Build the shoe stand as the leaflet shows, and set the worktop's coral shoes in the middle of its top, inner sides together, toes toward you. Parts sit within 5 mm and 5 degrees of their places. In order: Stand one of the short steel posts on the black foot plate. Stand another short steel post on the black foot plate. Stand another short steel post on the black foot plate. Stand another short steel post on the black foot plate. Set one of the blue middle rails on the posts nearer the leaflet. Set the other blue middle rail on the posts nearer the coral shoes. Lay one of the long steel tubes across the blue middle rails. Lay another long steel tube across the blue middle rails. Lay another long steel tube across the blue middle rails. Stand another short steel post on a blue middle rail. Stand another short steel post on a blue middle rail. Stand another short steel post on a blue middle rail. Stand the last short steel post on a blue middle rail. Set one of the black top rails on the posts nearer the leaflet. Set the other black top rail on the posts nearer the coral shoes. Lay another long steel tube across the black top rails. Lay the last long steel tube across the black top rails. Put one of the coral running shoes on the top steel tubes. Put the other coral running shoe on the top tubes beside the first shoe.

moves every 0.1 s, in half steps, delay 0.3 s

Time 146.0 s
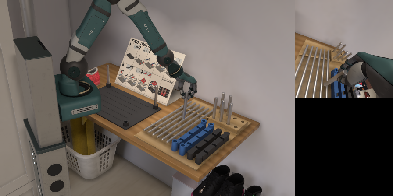C528 R545680597500600500598500521006t514536624i525557626m506556625e466558575

R400502543500482504500
R406502543498480508500
R418502542495480516500
R426504540491482522500t505521492i496485494m499493497
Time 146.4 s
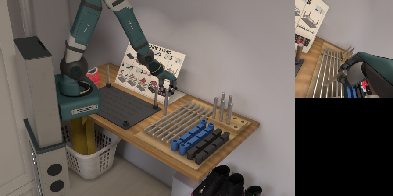C528 R522680604500600500595500532006t515536624i525558626m506556625e455553577

R430504540489480523500
R428502542489478521500
R426500544491478520500
R424502546491476518500
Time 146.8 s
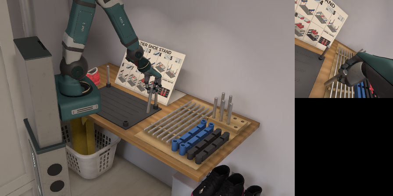C528 R505681611489599494588513545006t515536624i525558626m506556625e446550577

R423502548491474514500
R421502550491472514500i496484493m500495498
R417502552491470512500
R415502554494468508500
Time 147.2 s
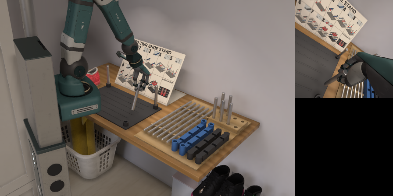C528 R489681619478596483577527558006t515536624i524558626m505555625e442550578

R413502554496466506500
R411502554498466504500
R409502553500464502500
R407502553502464500500
